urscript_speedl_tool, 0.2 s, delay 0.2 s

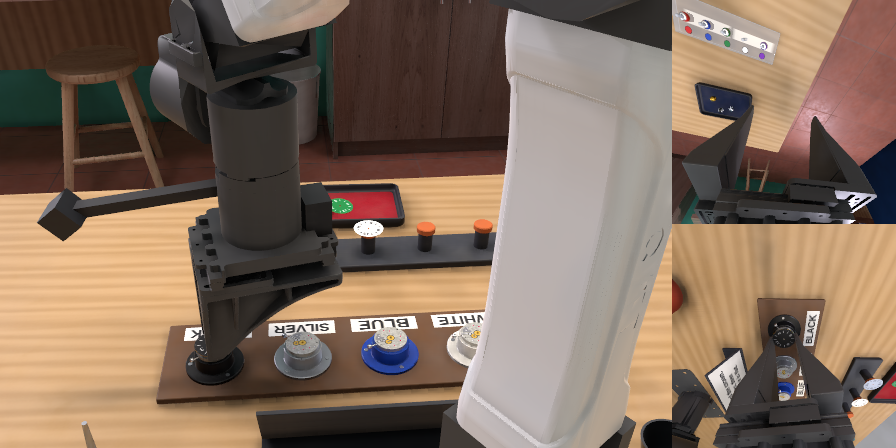R -97 357 393, 0 100 0, -29 0 96, 27. L -532 281 446, 0 100 3, -98 0 -19, 75. Camera 1194, 0 54 84, 100 1 0

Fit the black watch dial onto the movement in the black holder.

speedl(in_tool([0.000, 0.003, 0.006, -0.02, -0.03, -0.02]), a=5) # right
rq_move(168) # right
speedl(in_tool([0.000, 0.000, 0.000, 0.00, 0.00, 0.00]), a=5) # left
rq_move(0) # left
